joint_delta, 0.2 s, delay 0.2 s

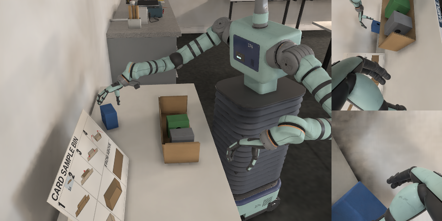R joints 58 26 -22 61 35 -55 38, 742 -202 854, 30 3 -95, 95 7 31, 81, tips 13 -11 103, 18 89 104, 4 89 105. L joints -2 65 18 106 114 -72 -50, 449 439 892, 41 11 -91, -42 90 -8, 50, tips 13 -8 104, 18 -70 105, 3 -71 105. Torso joints 213. Base. Camera 936 934 1511, -34 -77 -53, -91 41 -1

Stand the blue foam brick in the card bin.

R515493499464485521499500t500500500i500500499m500501500 L500500500500501500500499t500499500m500500500 B500500500
